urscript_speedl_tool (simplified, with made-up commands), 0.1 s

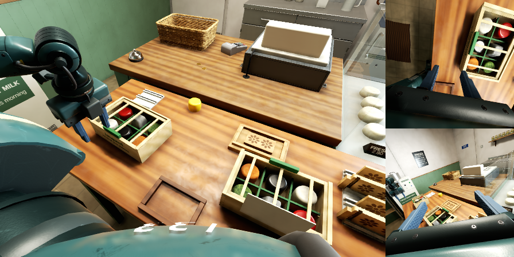R 472 192 51, -36 7 93, 93 5 36, 110. L -247 343 328, -9 99 7, 56 0 83, 50. Base. Head 30 46. Camera 1400, 0 72 70, 100 0 0

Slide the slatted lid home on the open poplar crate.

halt
